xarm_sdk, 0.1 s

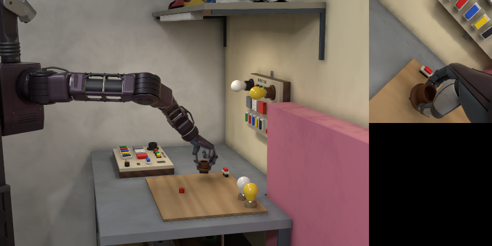R 578 -359 67, 0 0 -100, 80 -60 1, 31, tips 13 16 104, 20 60 106, 5 59 105, -8 34 53, -17 33 48. Base. Camera -833 -1565 564, 72 67 -18, 68 -74 -2
arm.set_servo_cartesian([578.4, -359.2, 66.8, 179.7, 0.0, 53.4])
arm.set_gripper_position(331)
arm.move_thumb(12.6, 15.7, 104.3)
arm.move_index(20.0, 60.2, 105.5)
arm.move_middle(5.0, 59.2, 104.6)
arm.move_ring(-8.5, 34.0, 53.0)
arm.move_little(-17.5, 33.1, 47.8)
base.move(0.0, 0.0, 0.0)

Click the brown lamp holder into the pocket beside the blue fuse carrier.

arm.set_servo_cartesian([577.8, -332.0, 99.8, 180.1, -0.1, 54.9])
arm.set_gripper_position(175)
arm.move_thumb(13.4, 25.8, 102.7)
arm.move_index(19.3, 53.1, 103.7)
arm.move_middle(5.0, 55.3, 103.6)
arm.move_ring(-8.5, 34.1, 51.3)
arm.move_little(-17.6, 33.2, 46.2)
base.move(-0.1, 0.0, 0.0)
